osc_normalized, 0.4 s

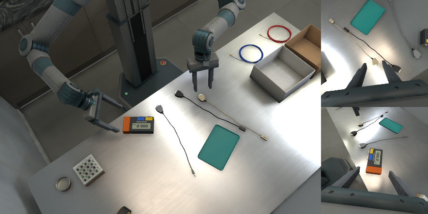R 392 -507 95, 42 39 -82, 69 -72 0, 110. L 561 -122 97, 22 -14 -97, -54 -84 0, 59. Camera 962 -698 1186, -38 29 -88, 70 71 -6

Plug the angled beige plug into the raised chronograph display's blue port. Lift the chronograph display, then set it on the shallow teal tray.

[0.059, 0.066, -0.278, 0.016, 0.001, 0.001, -0.72, 0.023, -0.033, -0.305, 0.015, -0.001, 0.000, 0.08]
